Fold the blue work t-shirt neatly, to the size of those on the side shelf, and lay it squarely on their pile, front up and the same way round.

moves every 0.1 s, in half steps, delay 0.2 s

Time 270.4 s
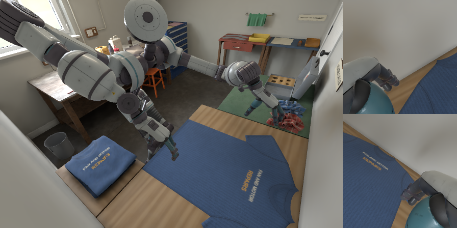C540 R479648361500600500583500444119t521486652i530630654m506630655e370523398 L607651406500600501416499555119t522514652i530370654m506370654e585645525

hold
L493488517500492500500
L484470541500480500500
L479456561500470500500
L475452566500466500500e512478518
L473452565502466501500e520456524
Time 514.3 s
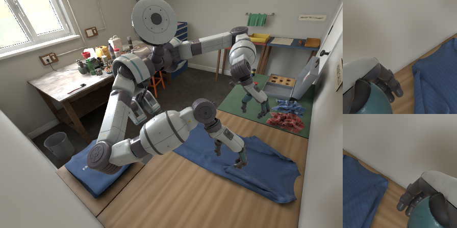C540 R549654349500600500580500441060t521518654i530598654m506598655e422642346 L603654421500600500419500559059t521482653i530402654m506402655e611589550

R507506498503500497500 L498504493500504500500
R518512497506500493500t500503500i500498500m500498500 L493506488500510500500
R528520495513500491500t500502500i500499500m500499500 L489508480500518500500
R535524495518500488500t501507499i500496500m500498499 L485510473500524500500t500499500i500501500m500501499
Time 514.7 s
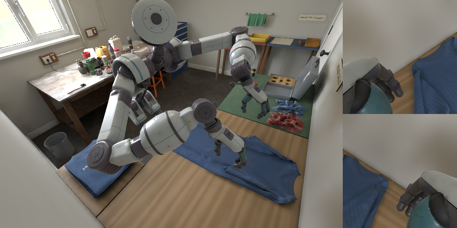C540 R550654349501600501580500441059t521518654i530598655m506597655e422642346 L603654421500600500420500560059t521482653i530402654m506402655e611589549

R544532492521500485500t500501500i500499500m500498500 L481516464500530500500m500501499
R550540491526500480500t500503500i500496500m500495500e502532515 L476518458499534502500m500502500e502508478
R550548491529500479500t500504500i500495500 L475522456501538502500t500497500i500501500m500500501e501504475
R546548490529500479500t500506500i500494500m500494500 L476522454502538501500t500493500i499504500m500502500
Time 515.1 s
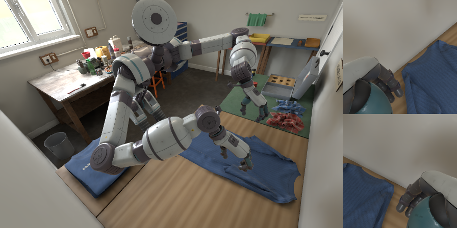C540 R557659349508599512580501441052t522523653i530595655m506595654e424647347 L600656416500600501431500572058t521481653i530403654m506403654e612590547

R541556493526500480500t500504500i500495500m500495500 L476530452500538500500t500499500i500501500m500501500
R538554492524502480500t500504500i500494500m500494500 L477528450499538502500t500496500i500503500m500503500
R533560495521502483500t500507500m500495500 L477532450499536502500t500502500i500500501m500501500
R526564495516502486500t500505500i500495500m500495500 L475536447498536501500t500501500i500501500m500501500e499522458
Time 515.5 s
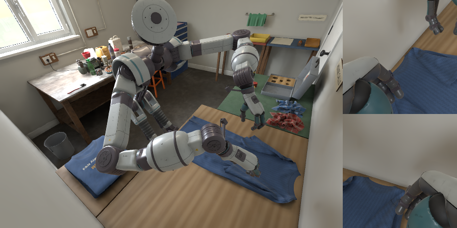C540 R568669347521593531581501441041t522527653i530589655m506589654e425655351 L594661406500600503453498588051t522477653i530406654m506404654e612592540

R518570497511500491500t500504500i500495500m500495500 L474542445496536501500e498528454
R511572499506500493500t500504500i500495500m500495500 L475546441496536501500t500499500i500501499m500502500e497528451
R504568501t499504500i500496500m500496500 L475556441495536503500t500497500i500503500m500501500
R501554498t500503499m500499499 L476556437491536502500t500499500i500501500m500501500
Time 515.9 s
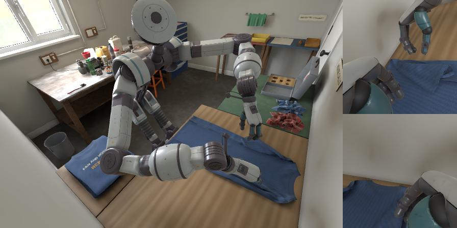C540 R574681347530586542581501441029t522533653i530582655m506582654e425663355 L589668395500600502478498597051t521478653i530407655m506406654e612597531

R498544499t500509498i500493499m500496499 L475564435491534502500t500498500m500501500
R498532499t500501500i500499500m500499500 L475566433489534501500t500492499i500504499m500504499
R498522499t500501500i500499500 L478562438489530501500t500499500i500501500m500502500e487552449
R500516500t500497501i500503501m500501501 L481556449491524502500t500496500i500503500
